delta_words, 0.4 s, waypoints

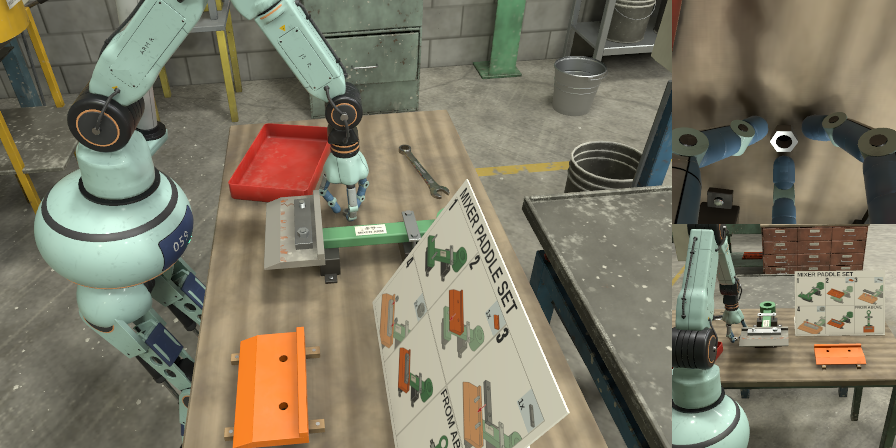R -10 769 1023, 0 100 1, 96 0 -27, 31, tips 0 -23 146, 21 12 146, -21 12 146. Base. Camera 783, -3 62 78, 100 4 0

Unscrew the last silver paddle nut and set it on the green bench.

R up 92 near 1 cw 21 close 1t500500500i500500501m500500501
